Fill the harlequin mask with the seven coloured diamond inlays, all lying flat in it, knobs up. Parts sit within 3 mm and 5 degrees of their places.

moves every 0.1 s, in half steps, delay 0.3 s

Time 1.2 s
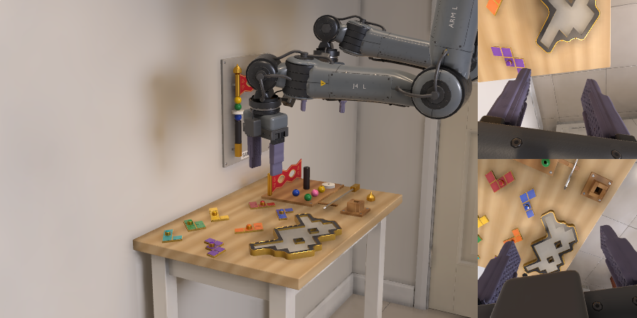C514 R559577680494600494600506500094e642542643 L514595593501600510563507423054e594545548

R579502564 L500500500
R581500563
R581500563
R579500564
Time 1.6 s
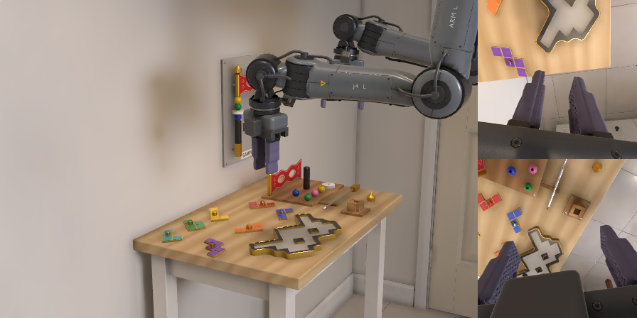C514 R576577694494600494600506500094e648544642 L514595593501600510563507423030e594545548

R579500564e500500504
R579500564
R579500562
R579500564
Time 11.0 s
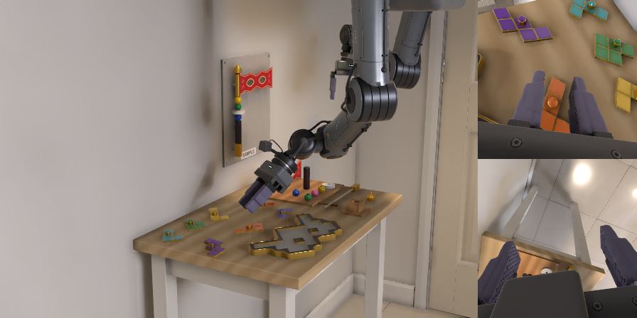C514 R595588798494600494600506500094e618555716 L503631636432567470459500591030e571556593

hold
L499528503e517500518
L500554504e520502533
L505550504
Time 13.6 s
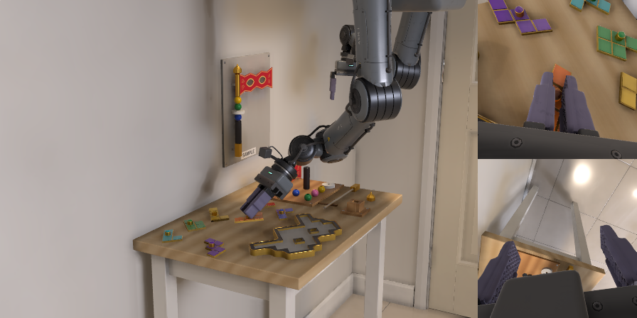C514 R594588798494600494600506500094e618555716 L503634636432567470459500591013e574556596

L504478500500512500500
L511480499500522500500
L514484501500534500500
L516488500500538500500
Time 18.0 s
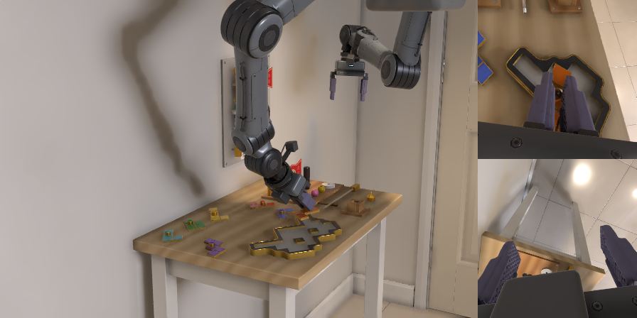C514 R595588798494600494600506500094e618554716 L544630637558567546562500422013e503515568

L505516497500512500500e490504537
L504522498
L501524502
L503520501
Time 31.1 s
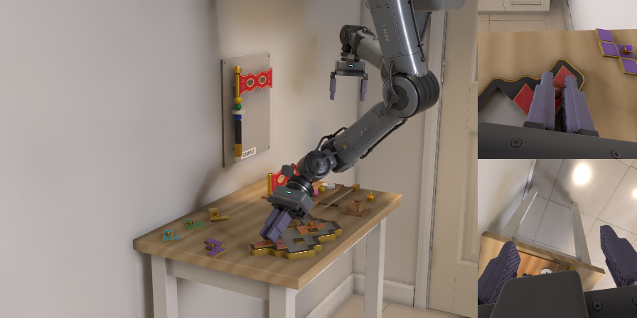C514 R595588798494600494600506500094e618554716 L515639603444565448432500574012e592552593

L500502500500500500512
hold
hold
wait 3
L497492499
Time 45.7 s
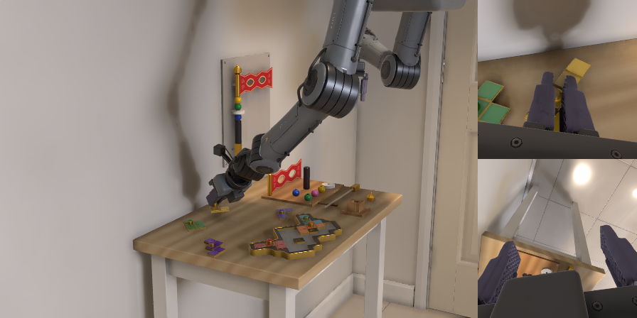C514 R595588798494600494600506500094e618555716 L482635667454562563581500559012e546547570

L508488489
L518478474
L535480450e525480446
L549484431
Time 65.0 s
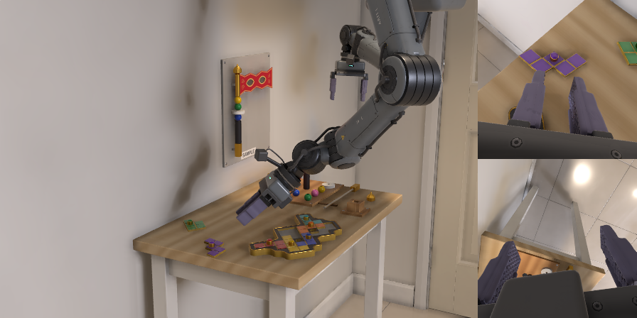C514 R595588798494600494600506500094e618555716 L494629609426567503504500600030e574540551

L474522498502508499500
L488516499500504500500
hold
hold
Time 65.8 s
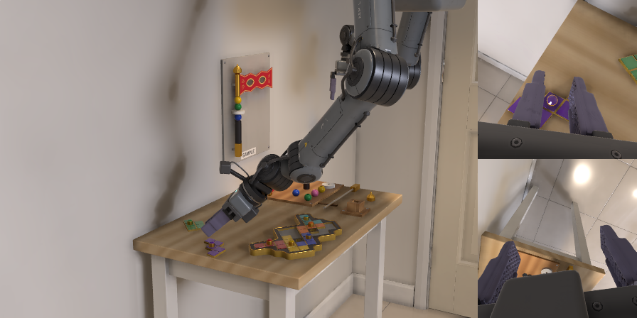C514 R595588798494600494600506500094e618555716 L480635608427567516521500598030e564539550

L503526501
L502518499
L500512500
hold
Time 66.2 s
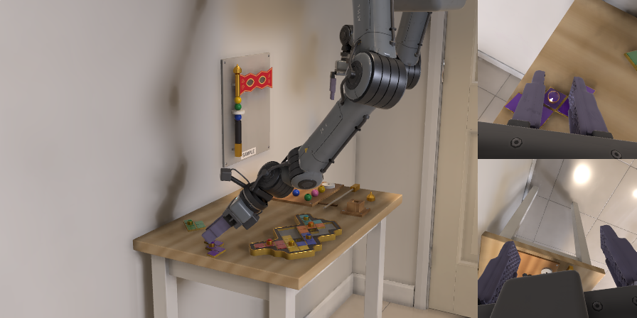C514 R595588798494600494600506500094e618555716 L480640608427567515521500598030e564541554

hold
L500500500500500500470
hold
hold
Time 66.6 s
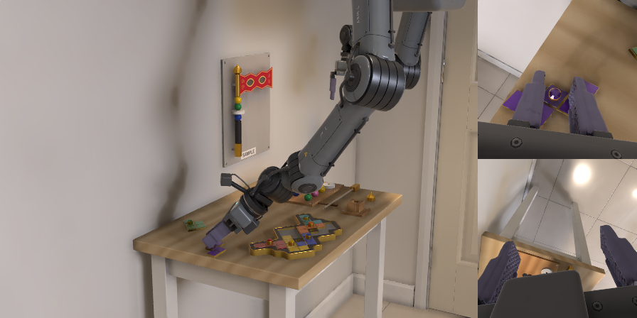C514 R595588798494600494600506500094e618555716 L480642608427567516521500598030e564542555

hold
hold
hold
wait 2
L499498498
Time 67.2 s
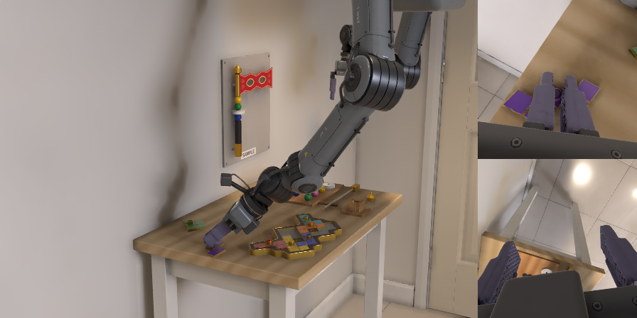C514 R595588798494600494600506500094e618555716 L480642608427567516521500598012e564542555

L500490500
L500482500
L500474500
L500468500
L500474500
L500484500
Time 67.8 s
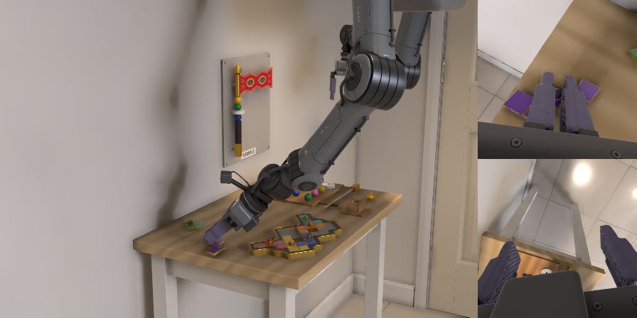C514 R595588798494600494600506500094e618555716 L481639608427567516521500598012e564540552

hold
hold
hold
L514490504500504500500e511494492
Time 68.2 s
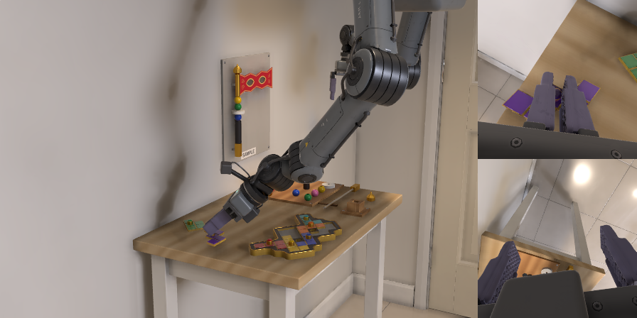C514 R595588798494600494600506500094e618555716 L481634608427567516521500598012e564538550

L532480510500510500500
L562480519500518500500
L586482529500524500500
L599488533500526500500
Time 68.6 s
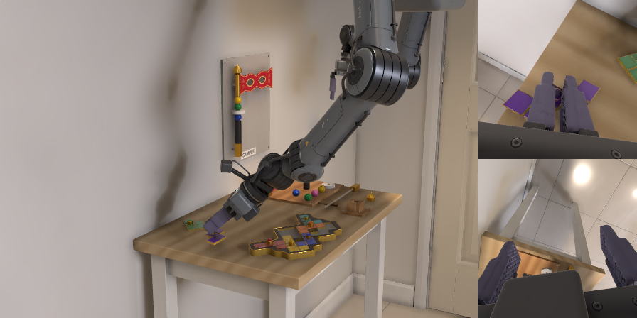C514 R594588798494600494600506500094e618555716 L483633609427567517523500597012e566537548

L599494533501528502500
L597498534501528502500
L597500534500528500500
L599500533500528500500
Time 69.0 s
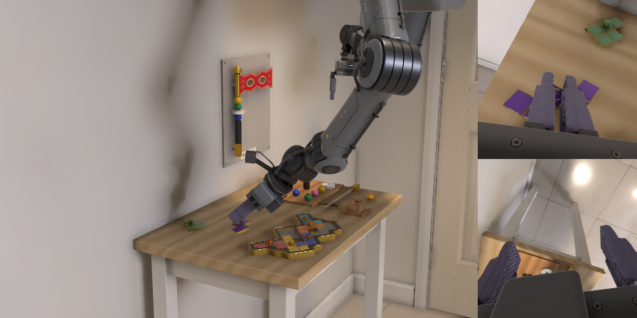C514 R595588798494600494600506500094e618555716 L502629616432567530540500592012e570532542

L598502532500528500500
L599504533500528500500
L595506533500526500500
L588510530500524500500
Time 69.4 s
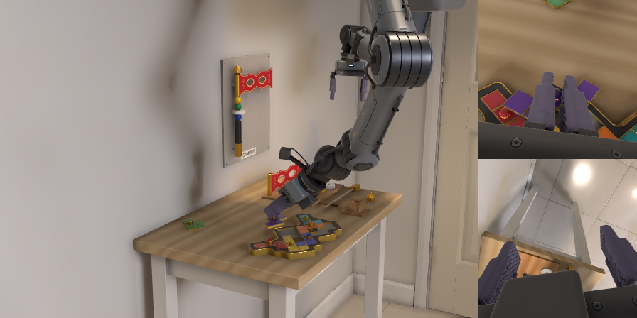C514 R595588798494600494600506500094e618555716 L523629623439566544559501581012e574529540

L577514525500522500500
L552516517499516498500
L531516511501510497500
L514520504
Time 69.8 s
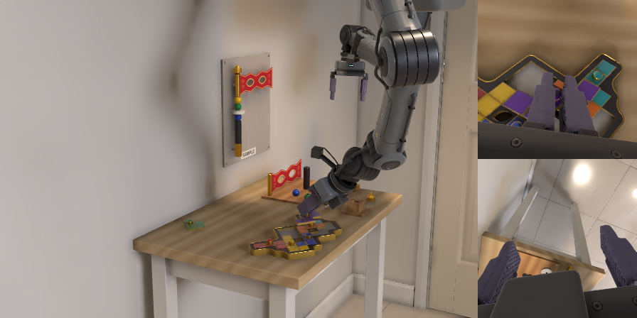C514 R595588798494600494600506500094e618555716 L544631630449566554573501568012e577530541

L503524501
L500520500
L500512500
L500506500
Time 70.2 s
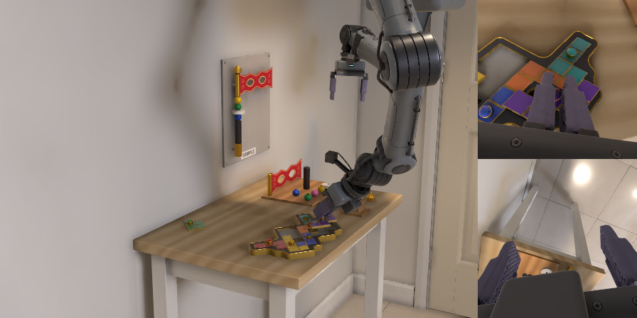C514 R595588798494600494600506500094e618555716 L550635632453567558577500563012e578532543

hold
hold
hold
L501500497
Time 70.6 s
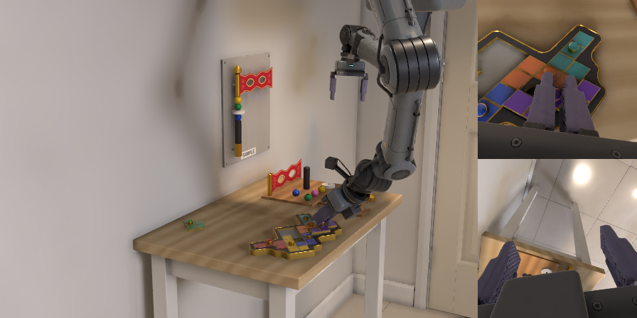C514 R595588798494600494600506500094e618555716 L550638632453567558577500563012e578533544

L501502497
L501504497
L500506500
L500508500
L500508500
hold
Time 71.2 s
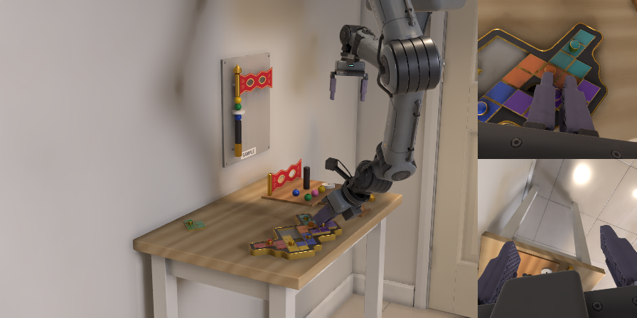C514 R595588798494600494600506500094e618555716 L550638632453567558577500563012e578533545

L500502500
hold
hold
L500502500500500500512
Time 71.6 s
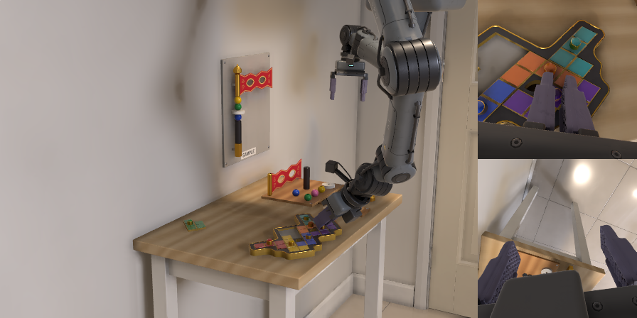C514 R595588798494600494600506500094e618555716 L550640632453567558577500563012e578534545

hold
hold
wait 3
L500492500
L500480500e506488490
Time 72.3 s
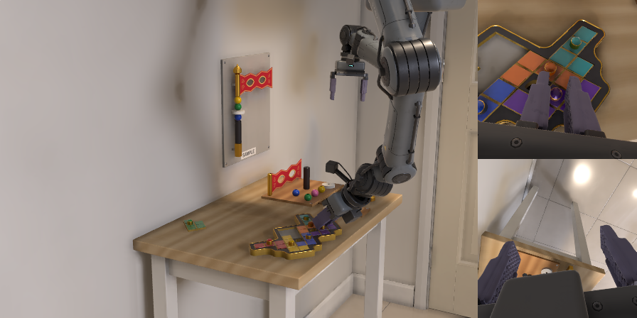C514 R595588798494600494600506500094e618555716 L550640632453567558577500563024e578534545

L494470501498502501506
L480466506497508499500
L456466512495516496500
L428470518490524494500
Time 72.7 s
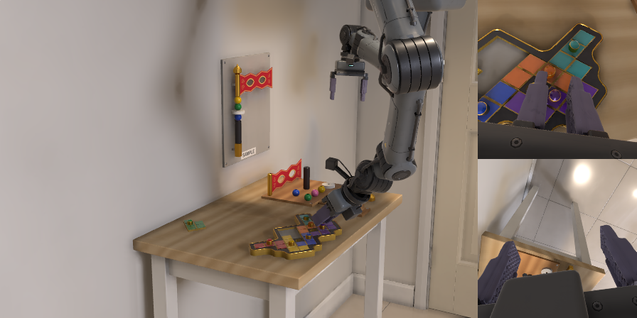C514 R595588798494600494600506500094e618554716 L550636632453567558578500563030e579532543

L410476523486530491500
L406484523486532491500
L408492522487532493500
L410498523486532494500
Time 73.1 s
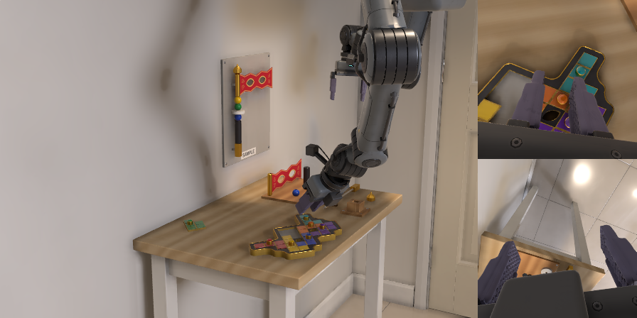C514 R595588798494600494600506500094e618554716 L536630635466573560587501549030e561527538

L408502524484532495500
L409502521484532495500
L411500520484532495500
L411500520485532497500
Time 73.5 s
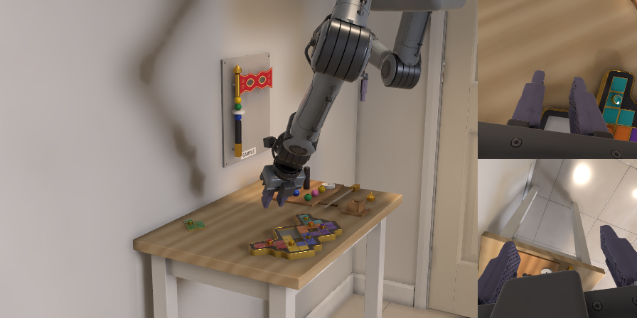C514 R595588798494600494600506500094e618554716 L515629640484580557596501526030e541526542

L412502522486532499500
L412504522484532500500
L412506522482532500500
L410508523483532502500
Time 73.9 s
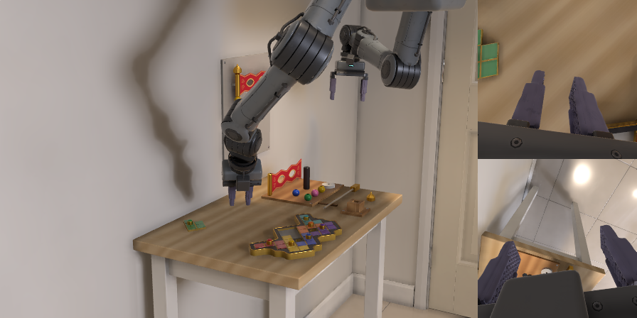C514 R595588798494600494600506500094e618554716 L495629645498587550600501502030e526528554

L420512520485530501500
L435516514488524502500
L453522509492518502500
L472526506494510501500e475494556
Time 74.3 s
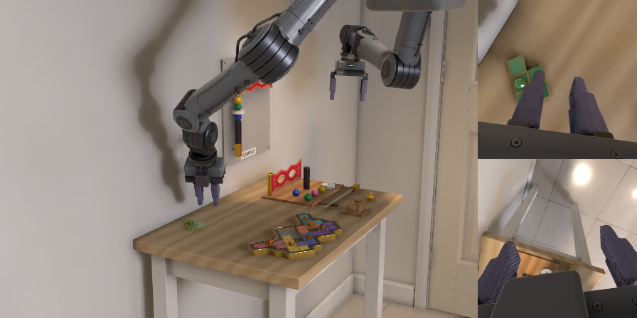C514 R594588798494600494600506500094e618554716 L476631649508592538598501478030e511529574

L484520504496506502500e482492534
L491508500498502501500
hold
hold
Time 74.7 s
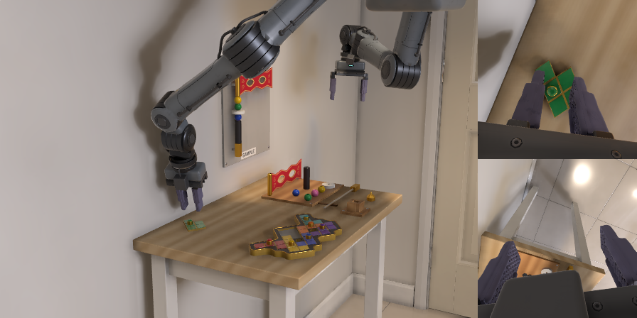C514 R595588798494600494600506500094e618555716 L468636651510594533595500469030e505528587

hold
L502514499
L504526498e498500517
L504530500e495500521
L498526501e498502522
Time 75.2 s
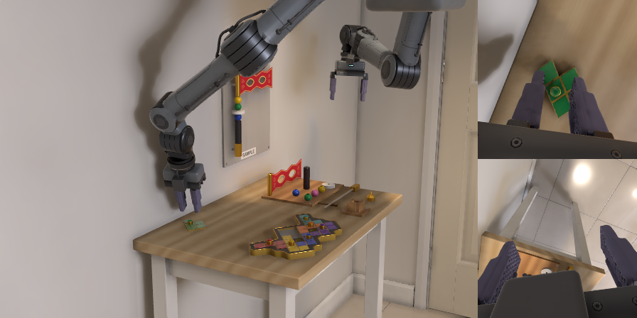C514 R595588798494600494600506500094e618555716 L468636651510594533595500469030e505528588

L500520500e500502516
L500510500e499500512
L500504500e501500506
L500502500e501500502
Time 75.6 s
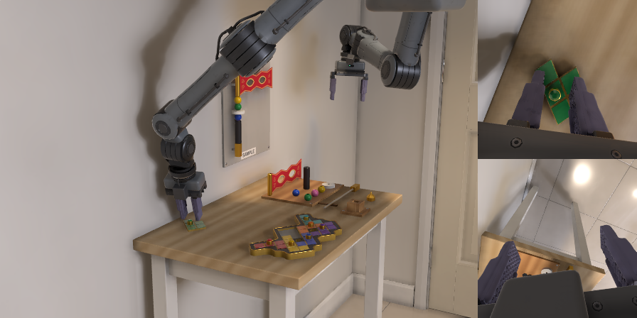C514 R595588798494600494600506500094e618555716 L468642651510594533595500469030e505528592

Le499500498
L500500500500500500470
hold
hold
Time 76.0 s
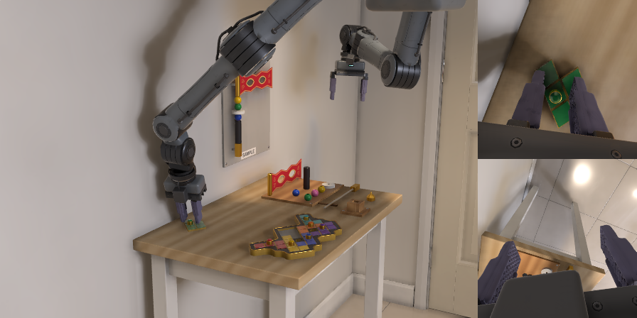C514 R595588798494600494600506500094e618555716 L468643651510594533595500469030e505528593

hold
hold
hold
L500498500
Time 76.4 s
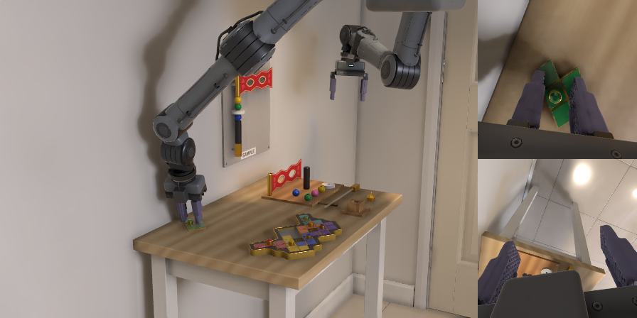C514 R595588798494600494600506500094e618555716 L468643651510594533595500469016e504528593

L500492500
L500482500
L500472500e487478475
L500468500e482472475
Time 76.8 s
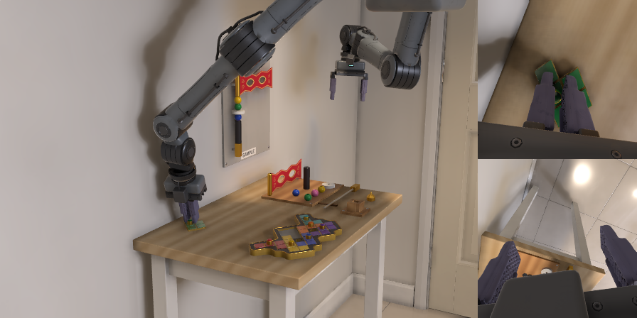C514 R595588798494600494600506500094e618555716 L468643651510594533595500469013e504528592

L498474501e486478482
L502486499e492486489
L502494499
L500498500
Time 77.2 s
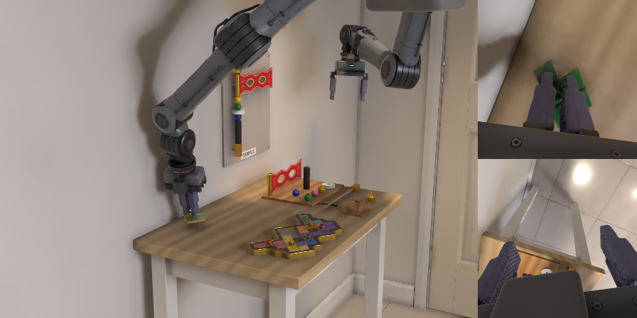C514 R594588798494600494600506500094e618555716 L468637651510594533595500469013e501523587

hold
hold
L504490498500494500500
L507480496500488500500
L514478492500478500500
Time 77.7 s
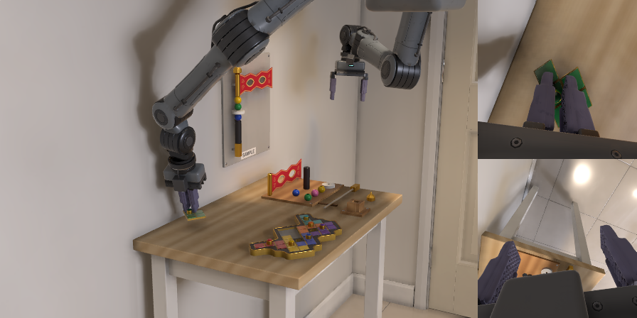C514 R595588798494600494600506500094e618555716 L468636651510594533595500469013e501522587

L520480491500468500500
L525486491500464500500
L524492490502464499500
L522496490502464499500
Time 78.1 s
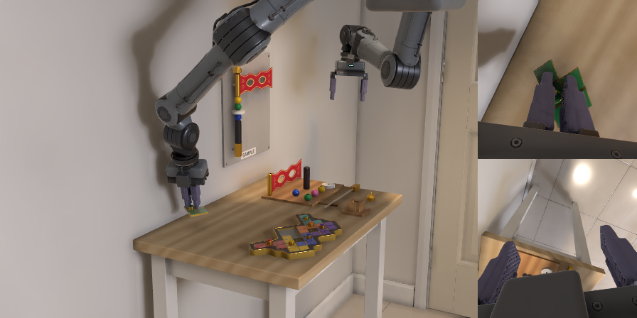C514 R594588798494600494600506500094e618555716 L471632650506594534598500482013e503521577

L524500490500462500500
L524500490501462502500
L524500490501464502500
L523500488500464500500
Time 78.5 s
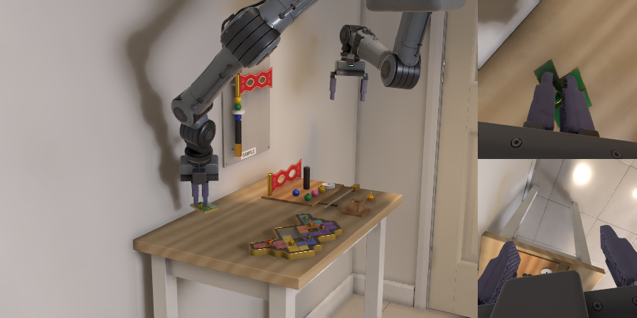C514 R595588798494600494600506500094e618555716 L476630648497594534600500510013e507522568

L523500488500464500500
L523500488500464500500
L524502490500464500500
L524500490500464500500
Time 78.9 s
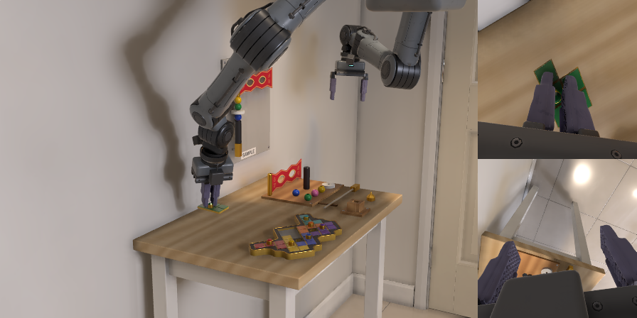C514 R595588798494600494600506500094e618555716 L481630645487594532593500537013e512522562

L525500487500464500500
L525500487500464500500
L525500487500464500500
L525500487500464500500
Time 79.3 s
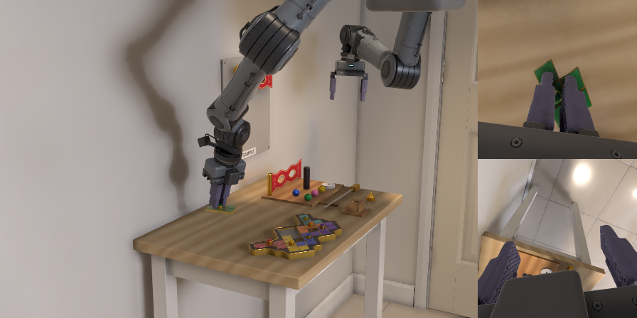C514 R595588798494600494600506500094e618555716 L487630643478594527579500562013e516524559

L525500487500462500500
L525500487500464500500
L525502487500464500500
L527500488500464500500
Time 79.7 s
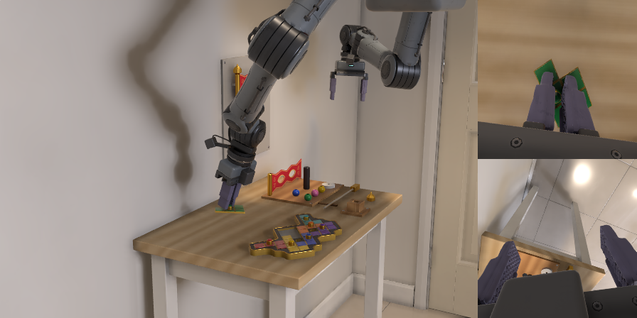C514 R595588798494600494600506500094e618555716 L492630639472594520558500581013e520526557

L527500488500464500500
L526500486500464500500
L526500486500464500500
L526500486500462500500
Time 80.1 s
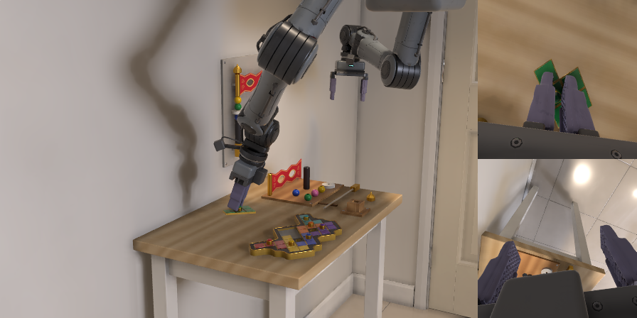C514 R595588798494600494600506500094e618555716 L498630637467594512533500594013e525529556

L528500485500464500500
L528500485500464500500
L526500486500464500500
L526500486500464500500
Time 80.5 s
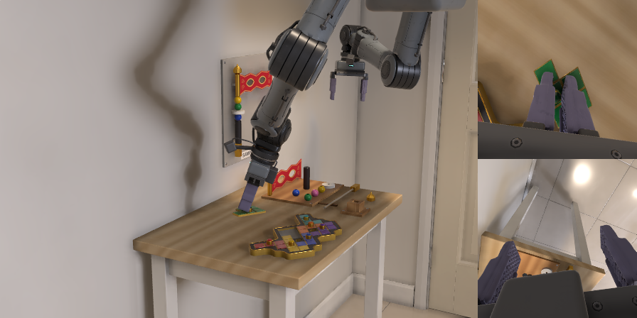C514 R595588798494600494600506500094e618555716 L504630633466594502505500600013e530532555

L529500487500464500500
L529500487500464500500
L529500487498464501500
L528500485498464501500
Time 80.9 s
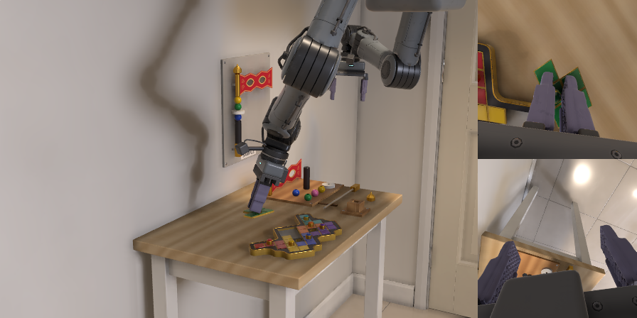C514 R595588798494600494600506500094e618555716 L510630630466594493478499597013e536536555

L529502487500464500500
L529500487500462500500
L531500486500462500500
L531500486500464500500
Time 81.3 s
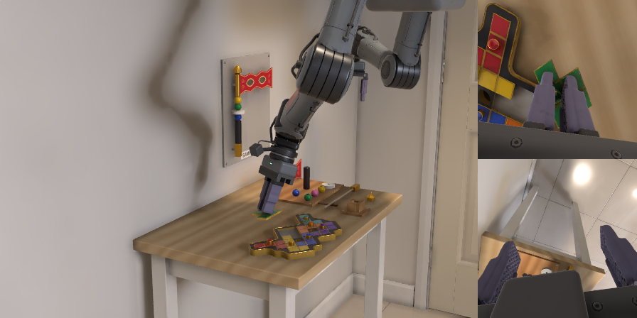C514 R595588798494600494600506500094e618555716 L517630627470594483451500587013e543539556

L529502487500464500500
L530504488500464500500
L530506488500466500500
L527508488500468500500
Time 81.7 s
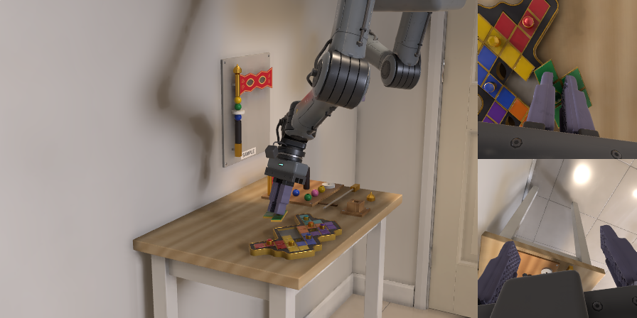C514 R595588798494600494600506500094e618555716 L523631624476594476429500570013e551541556

L524512490500472500500
L517514493500480500500
L510516497500488500500
L502520499
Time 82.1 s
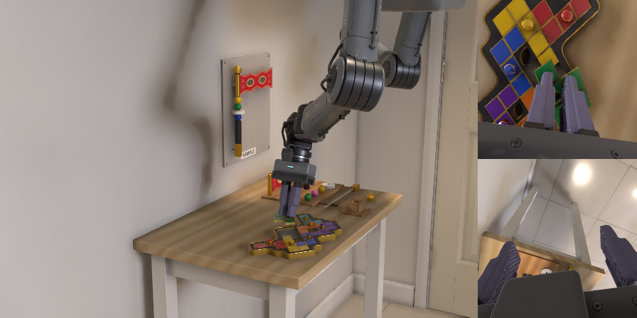C514 R595588798494600494600506500094e618555716 L530632622483594470413500549013e558543557

L500524500
L501520502
L500512500
L500506500
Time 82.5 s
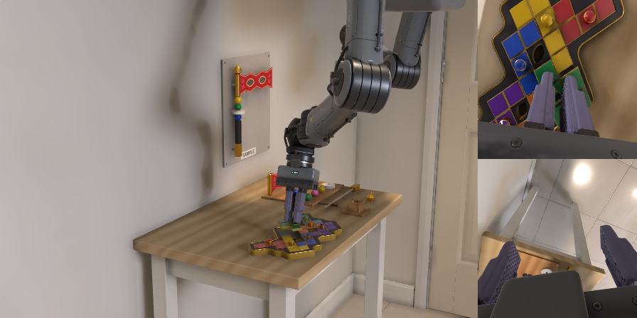C514 R595588798494600494600506500094e618555716 L532636621485594469409500542013e559545559

hold
hold
hold
L501500497
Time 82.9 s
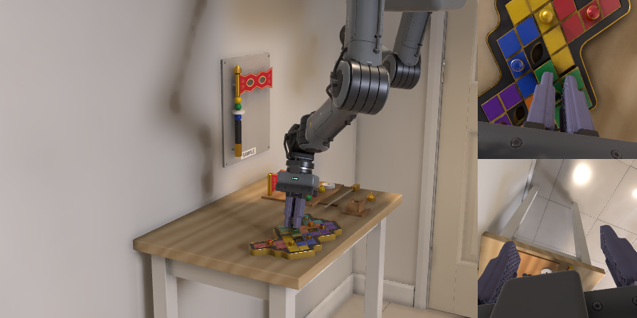C514 R595588798494600494600506500094e618555716 L532639621485594469409500543013e559545560

L503502496
L503504496
L501506497
L500508500
L498508501
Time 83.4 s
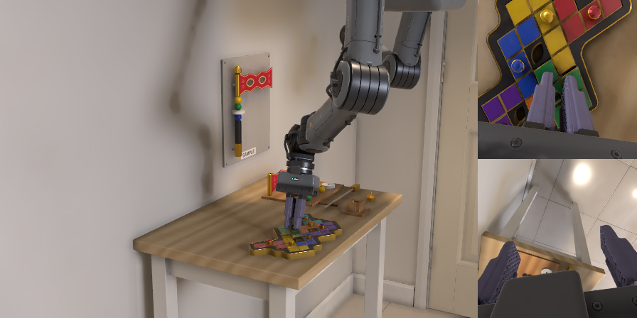C514 R595588798494600494600506500094e618555716 L532639621485594469410500543013e559545560

L500506500
hold
hold
L500500500500500500511
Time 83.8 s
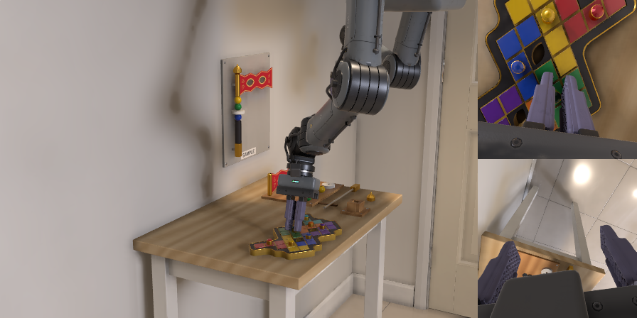C514 R595588798494600494600506500094e618555716 L532641620485594469410500543013e559545560

hold
hold
hold
hold
hold
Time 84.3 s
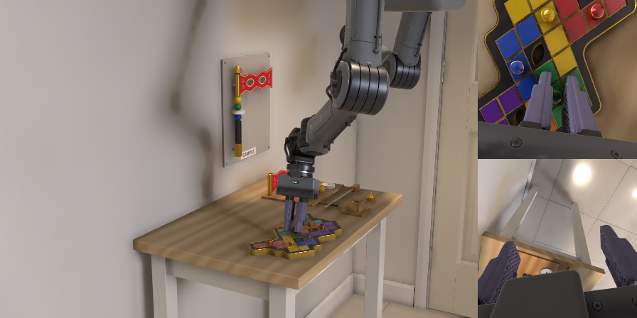C514 R595588798494600494600506500094e618555716 L532641620485594469410500543024e559545560

L500494500
L500482500
L503462501500502500536
L506436503500506500500
L514428509500514500500
